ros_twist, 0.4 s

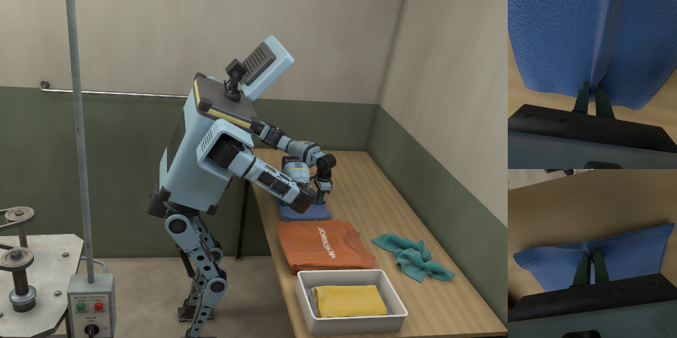R 366 -4 818, 0 1 -100, -4 100 1, 9. L 540 5 820, 2 -1 -100, 0 100 -1, 13. Base. Camera -202 -1791 1981, 19 86 -47, 98 -16 11

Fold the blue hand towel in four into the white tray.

right_twist: {linear: {x: -0.003, y: 0.000, z: -0.001}, angular: {x: 0.00, y: 0.00, z: 0.00}}
right_gripper: {position: 0.008}
left_twist: {linear: {x: 0.001, y: 0.000, z: -0.002}, angular: {x: -0.01, y: 0.01, z: 0.00}}
left_gripper: {position: 0.006}
cmd_vel: {linear: {x: 0.000, y: 0.000}, angular: {z: 0.000}}
